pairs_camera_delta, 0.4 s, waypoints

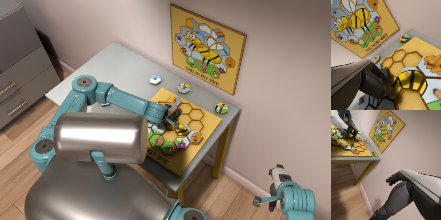R 339 253 927, 5 59 80, 24 -79 57, 96, tips 15 -12 123, 21 106 124, 4 106 125. L 25 50 1285, 5 60 80, -37 75 -54, 0, tips 17 -37 124, 16 -59 125, 7 -45 63. Base. Camera 1104, -5 -60 -80

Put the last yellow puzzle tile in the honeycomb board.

R: position x=+0 y=+0 z=+0 | L: position x=+0 y=+0 z=+1 rotation rx=+0.0 ry=-0.1 rz=+0.0 grip=+5 thumb thumb_x=+0 thumb_y=+4 thumb_z=+0 index index_x=+0 index_y=-4 index_z=+0 middle middle_x=+0 middle_y=+1 middle_z=+1 | base forward=+0 left=+0 turn_left=+0.0
